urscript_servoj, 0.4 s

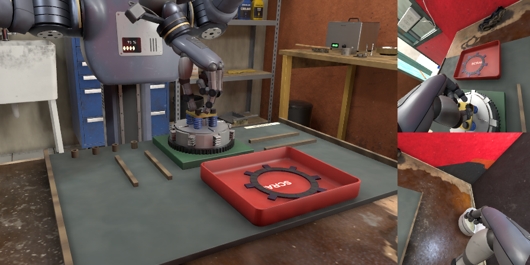R joints 111 70 -72 117 -102 106 -117, 462 -345 296, 0 0 -100, 92 -39 0, 96, tips 15 -12 123, 21 106 124, 4 106 125, -13 107 122, -28 104 102. L joints 123 7 -117 110 88 -86 138, 469 28 111, 1 -1 -100, -76 -65 0, 6, tips 15 -32 124, 16 -62 126, 7 -44 74, -10 -40 66, -21 -39 60. Torso joints 519. Camera 1060 -232 268, -87 38 -31, 40 92 2
servoj([1.9344, 1.2140, -1.2528, 2.0363, -1.7761, 1.8541, -2.0463]) # right
rq_move(0) # right
set_thumb([0.015, -0.012, 0.123]) # right
set_index([0.021, 0.106, 0.124]) # right
set_middle([0.004, 0.106, 0.125]) # right
set_ring([-0.013, 0.107, 0.122]) # right
set_little([-0.028, 0.104, 0.102]) # right
servoj([2.1413, 0.1227, -2.0381, 1.9270, 1.5398, -1.5048, 2.4002]) # left
rq_move(238) # left
set_thumb([0.015, -0.032, 0.124]) # left
set_index([0.016, -0.062, 0.126]) # left
set_middle([0.007, -0.044, 0.074]) # left
set_ring([-0.010, -0.040, 0.066]) # left
set_little([-0.021, -0.039, 0.060]) # left
set_torso([0.519])

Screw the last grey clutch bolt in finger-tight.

servoj([1.9345, 1.2147, -1.2524, 2.0386, -1.7754, 1.8542, -2.0448]) # right
servoj([2.0598, -0.0254, -2.0575, 1.5788, 1.9298, -1.7489, 2.8753]) # left
rq_move(255) # left
set_thumb([0.015, -0.035, 0.125]) # left
set_index([0.016, -0.055, 0.126]) # left
set_ring([-0.010, -0.040, 0.065]) # left
set_little([-0.021, -0.039, 0.059]) # left
set_torso([0.520])
